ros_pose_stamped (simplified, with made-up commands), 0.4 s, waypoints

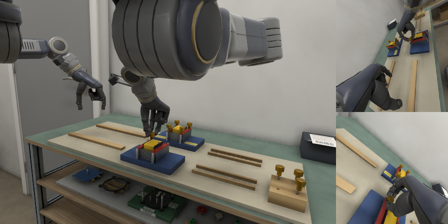R 435 31 95, -2 0 -100, 100 1 -2, 13, tips 16 30 124, 23 56 125, 5 61 125, -10 43 56, -22 42 51. L 435 299 144, 0 -1 -100, -64 77 0, 46, tips 15 -5 125, 15 -88 126, 7 -43 74, -10 -40 66, -22 -39 60. Base. Camera -157 -336 329, 86 45 -23, 47 -88 4
right_pose: {position: {x: 0.4354, y: 0.0308, z: 0.0952}, orientation: {x: -0.704, y: -0.710, z: 0.006, w: 0.006}}
right_gripper: {position: 0.0132}
right_thumb: {thumb_x: 0.0156, thumb_y: 0.0300, thumb_z: 0.1239}
right_index: {index_x: 0.0235, index_y: 0.0556, index_z: 0.1248}
right_middle: {middle_x: 0.0047, middle_y: 0.0610, middle_z: 0.1255}
right_ring: {ring_x: -0.0099, ring_y: 0.0431, ring_z: 0.0560}
right_little: {little_x: -0.0219, little_y: 0.0420, little_z: 0.0506}
left_pose: {position: {x: 0.4355, y: 0.2992, z: 0.1442}, orientation: {x: 0.342, y: -0.940, z: 0.003, w: 0.002}}
left_gripper: {position: 0.0456}
left_thumb: {thumb_x: 0.0151, thumb_y: -0.0052, thumb_z: 0.1247}
left_index: {index_x: 0.0153, index_y: -0.0882, index_z: 0.1256}
left_middle: {middle_x: 0.0065, middle_y: -0.0434, middle_z: 0.0744}
left_ring: {ring_x: -0.0097, ring_y: -0.0399, ring_z: 0.0664}
left_little: {little_x: -0.0215, little_y: -0.0387, little_z: 0.0599}
base: {forward: 0.0000, left: 0.0000, turn_left: 0.000}

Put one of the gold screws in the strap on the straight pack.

right_pose: {position: {x: 0.4373, y: 0.0273, z: 0.0972}, orientation: {x: -0.705, y: -0.705, z: 0.054, w: 0.054}}
right_gripper: {position: 0.0277}
right_thumb: {thumb_x: 0.0148, thumb_y: 0.0260, thumb_z: 0.1238}
right_index: {index_x: 0.0236, index_y: 0.0701, index_z: 0.1248}
right_middle: {middle_x: 0.0057, middle_y: 0.0674, middle_z: 0.1245}
right_ring: {ring_x: -0.0099, ring_y: 0.0431, ring_z: 0.0600}
right_little: {little_x: -0.0209, little_y: 0.0400, little_z: 0.0556}
left_pose: {position: {x: 0.4353, y: 0.2988, z: 0.1441}, orientation: {x: 0.342, y: -0.940, z: 0.002, w: 0.002}}
left_gripper: {position: 0.0453}
left_thumb: {thumb_x: 0.0150, thumb_y: -0.0052, thumb_z: 0.1247}
left_index: {index_x: 0.0153, index_y: -0.0884, index_z: 0.1256}
left_middle: {middle_x: 0.0065, middle_y: -0.0435, middle_z: 0.0739}
left_ring: {ring_x: -0.0098, ring_y: -0.0404, ring_z: 0.0656}
left_little: {little_x: -0.0214, little_y: -0.0387, little_z: 0.0599}
